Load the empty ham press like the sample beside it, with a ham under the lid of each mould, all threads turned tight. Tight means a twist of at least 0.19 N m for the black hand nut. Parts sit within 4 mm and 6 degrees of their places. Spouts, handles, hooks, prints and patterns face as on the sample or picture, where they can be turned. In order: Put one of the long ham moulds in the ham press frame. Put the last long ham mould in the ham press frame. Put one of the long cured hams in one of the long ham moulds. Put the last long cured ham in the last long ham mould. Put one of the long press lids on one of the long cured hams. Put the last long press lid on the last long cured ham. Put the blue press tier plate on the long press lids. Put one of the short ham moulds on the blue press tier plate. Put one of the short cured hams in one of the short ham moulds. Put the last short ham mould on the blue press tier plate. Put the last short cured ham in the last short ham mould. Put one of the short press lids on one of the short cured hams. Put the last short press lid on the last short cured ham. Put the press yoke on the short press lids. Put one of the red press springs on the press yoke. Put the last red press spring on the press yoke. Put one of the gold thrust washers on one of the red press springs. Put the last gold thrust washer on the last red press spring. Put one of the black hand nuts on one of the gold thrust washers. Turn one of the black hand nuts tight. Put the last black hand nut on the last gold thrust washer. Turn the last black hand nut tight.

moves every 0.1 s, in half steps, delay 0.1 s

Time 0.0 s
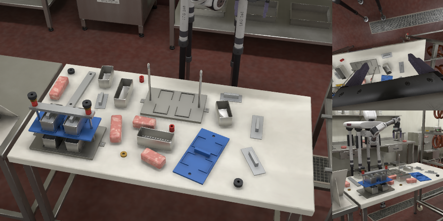C544 R589740654500600500599500484110e507714671

hold
B505501499
B516503496
B532507493
B546510490
B555511489
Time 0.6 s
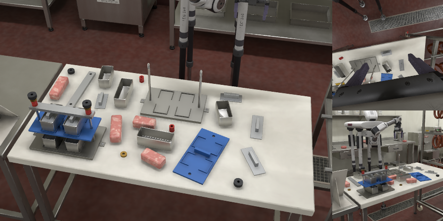C544 R587739645500600499599500483110e506714665

B557511488
B554511488
B545510490
B531507493
B514503497
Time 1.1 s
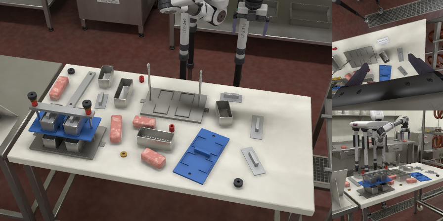C544 R583740616500600500598500479110e502714640

hold
hold
hold
hold
hold
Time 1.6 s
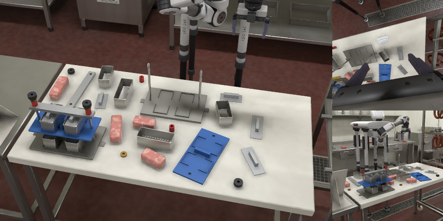C544 R582740615500600500598500479110e501714637

hold
R489508492500506500500
R471518482500512500500
R447532467500524500500
R429544454500532500462
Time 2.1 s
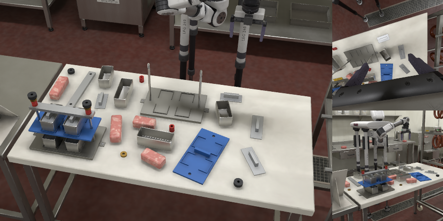C544 R578742612500600500596500473110e499715637

R418552446500538500500
R415554444500540500500
R413554443500542500500
R413554443500542500500
R415554444499540502500
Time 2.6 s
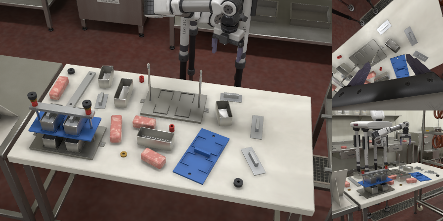C544 R557756598500600500581500441092e487724645

R414556445499540502500e473522527
R414556445499540502500e475522524
R415556444500540500500e480522518
R415556444500540500500e483522513
R415556444499540502500e487528505
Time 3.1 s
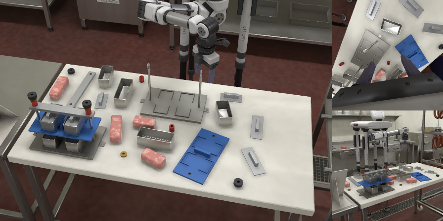C544 R535770583500600501555500416072e480731651

R414556445499540502500e489528502
R415558444499540502500
R415558444499540502500
R418558443499540502500
R418558446499542502500
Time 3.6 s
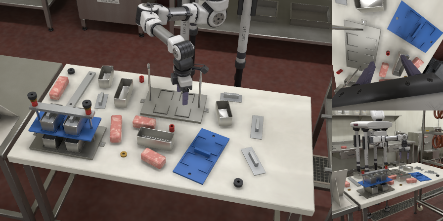C544 R515783570500600500525500403072e477738650

R419560445499540502500
R419562445497540500500
R422564447497540500500
R433564457499536502500
R450560464499530502500
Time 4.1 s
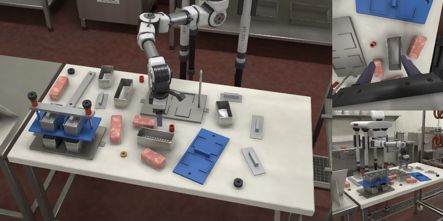C544 R492801554500600500484500401072e479746644

R474550479499518502500
R491538491
R501522498
R501510498
R501504498
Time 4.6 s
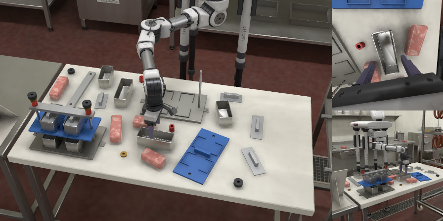C544 R487811551500600500474500404072e481753641

hold
hold
hold
R502510501
R503520500500500497500
R503528500
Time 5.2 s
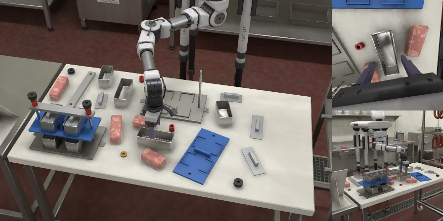C544 R487813551500600500474500404072e481753641

R503530500
R503528500
R501526498
R501526498
R500526500
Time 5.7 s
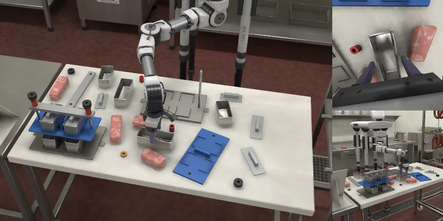C544 R488820550501600500474500404072e480757640

R500518500
R500510500
R500504500
hold
R500500500500498500474
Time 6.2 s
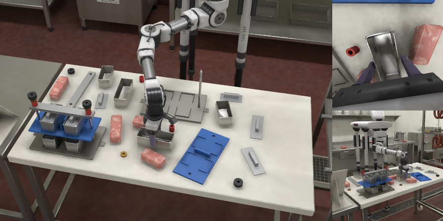C544 R488824550501600500474500404072e480759640

hold
hold
hold
hold
hold
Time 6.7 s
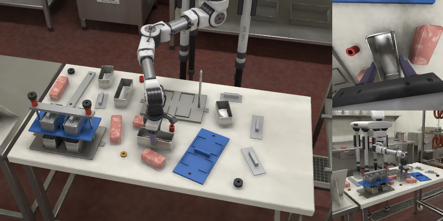C544 R488824550501600500475500403058e480759640

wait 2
R500488500500502500500
R500472500500506500500
R502448501500518500500
R503430502500530500500
R508420503500536500500
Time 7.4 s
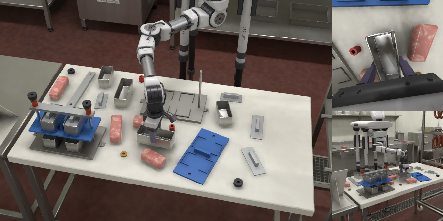C544 R488819550501600500469500405058e480756640

R513422507500538500500
R523430516500538500500
R532438528500538500500
R532456545500538500500
R525472562500538500500
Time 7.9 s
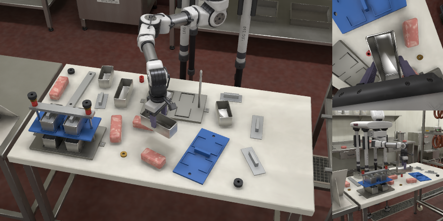C544 R491802553501600500442500419058e480746643

R516484573500538500500
R513490578500538500500
R510494579501538498500
R507496579501538498500
R506496578501540498500
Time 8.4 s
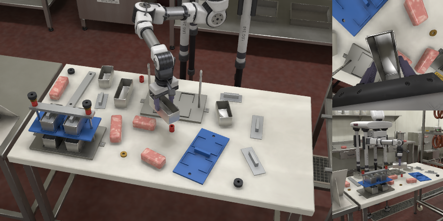C544 R497796572500600499416500446058e472740659

R504498580500540500500
R504502580500538500500
R504506580500538500500
R504510577501538498500
R504516574501538498500e491502567
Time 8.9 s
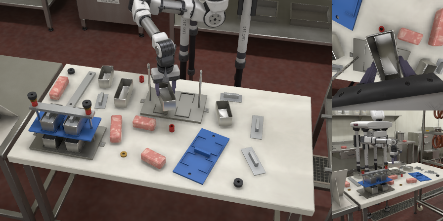C544 R498797593500600499402499479058e468737678

R503528571500538500500
R503540561500538500500
R503548544501536498500
R501552526501530498500
R501544513500518500500
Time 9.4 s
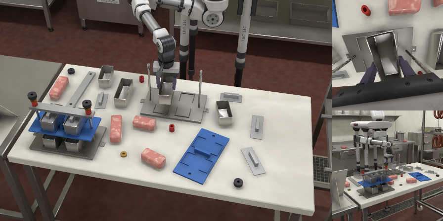C544 R499805609500600499401500513058e466738693

R501532506500508500500
R500518503
R500510500
R498504499
R500504500
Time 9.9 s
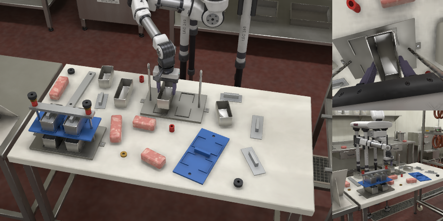C544 R499814611500600500402500521058e465741694

hold
hold
R500498500
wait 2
R494504501
R486508502
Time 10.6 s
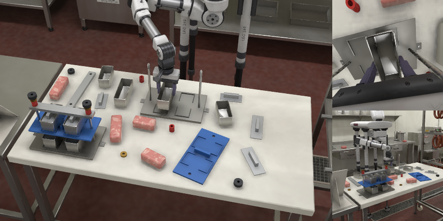C544 R499815611500600500402500521058e465741694

R483512503500498500500
R483514503
R490512503
R496508502
R500508500
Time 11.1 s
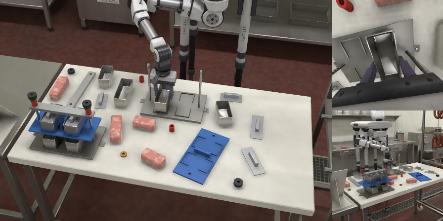C544 R495818611500600500402500520058e465743695

R500512500
R500510500
R500504500
hold
hold
R500502500500500500511
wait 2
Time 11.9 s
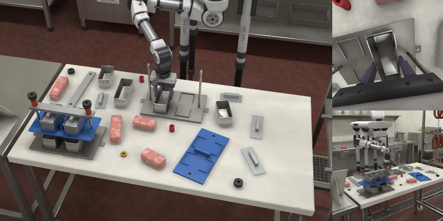C544 R495820611500600500402500520058e465744695

hold
hold
hold
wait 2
R500486500
R503468500
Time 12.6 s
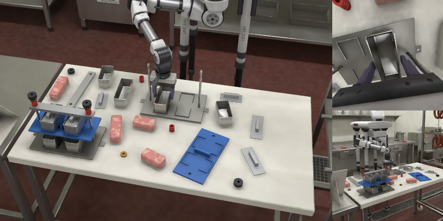C544 R495821611500600500402500520069e465745694

R510440500
R520422502
R534414517
R546420538500498500513
R551440563
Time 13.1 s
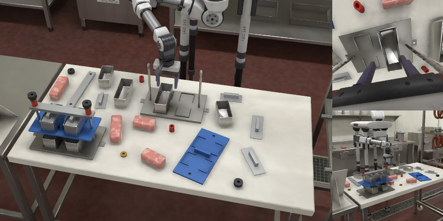C544 R501803614500600499402500520069e467736696

R546464580
R525486585
R498496575501498498500e513514581
R455502552
R419506528
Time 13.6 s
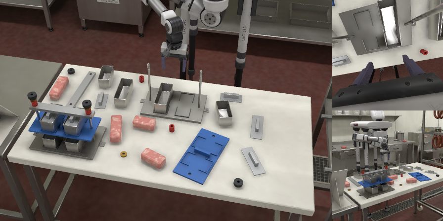C544 R506796633500600499402500519082e471732714

R396506504
R392506489502498501500
R392506482
R393506477
R393508475
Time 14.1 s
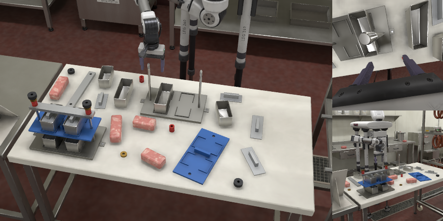C544 R480798632500600500402500518082e471738722

R393512475500498503500
R393518475
R399524477
R421538480499498502500
R444548485
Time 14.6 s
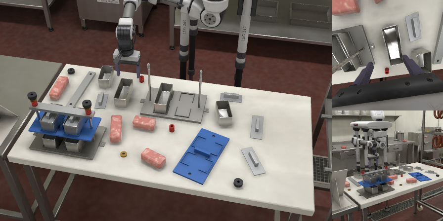C544 R453802626500600500401500517082e468742715

R471544492
R490532497
R500520500
R501512498
hold
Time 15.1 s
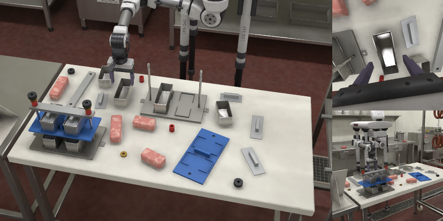C544 R448811624499600500401499516082e466748713

hold
hold
R502512501
R502524501
R503532500501500498500
R501532498
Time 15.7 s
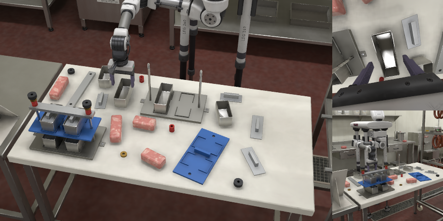C544 R448814624499600500401499516082e466749713

R500532500
R500530500
R500526500
R500526500
R500518500
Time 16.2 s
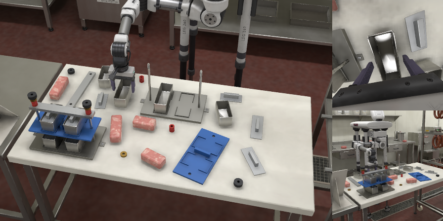C544 R448822624500600500401500516082e465753712

R500510500
hold
hold
R500500500500500500464
hold
hold
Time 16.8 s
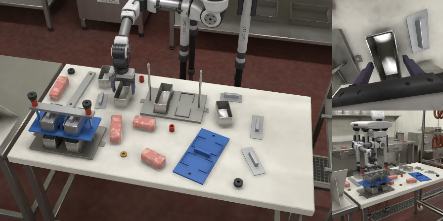C544 R448824624500600500401500516082e465754712

hold
hold
hold
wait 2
R500486500
R501470496
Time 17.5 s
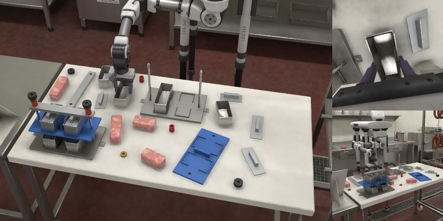C544 R448824624500600500401500516058e465754712

R504444478
R506428457500502500500
R510428431
R511440412
R514454402499502502500
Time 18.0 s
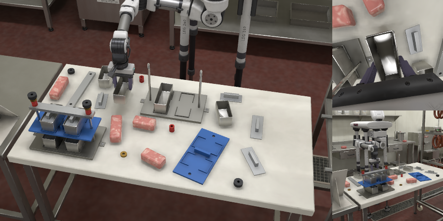C544 R450809614500600500401500517058e465748704

R516462398
R521466399
R530468403
R549470417500502500500
R572472438
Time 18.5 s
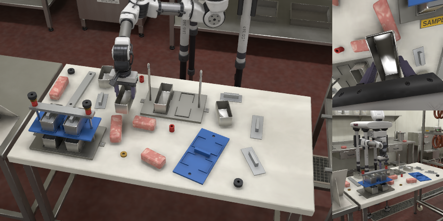C544 R456800588500600500402500518058e466744680

R590476471
R600484501e502490501
R603490525500502500500
R600494539
R598496548
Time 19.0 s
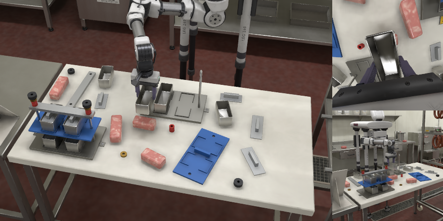C544 R480796585499600500402499520058e468740674

R596500554
R595506556
R592512556500502497500
R591524555
R584536551500502500500
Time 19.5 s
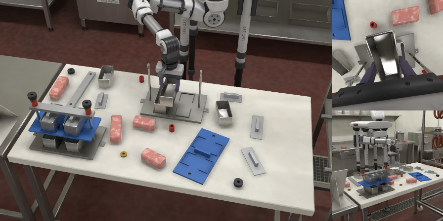C544 R505798599500600500402500521058e467737681

R565552539
R543560526
R521552512
R507536505
R502520501
